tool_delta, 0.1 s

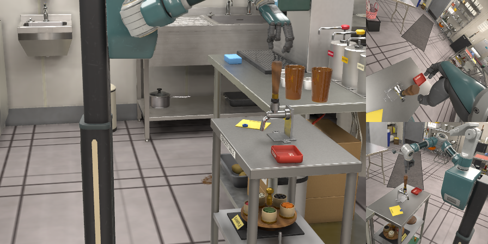R 314 334 1913, -1 100 -1, 54 0 -84, 55, tips 15 11 124, 24 81 126, 6 81 125, -10 40 67, -21 39 59. Base. Camera 652, 0 30 96, 100 -1 0

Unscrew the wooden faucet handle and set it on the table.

R502498507500500558482t501520498i499489499m500492498r500500498l500501498 B500500500
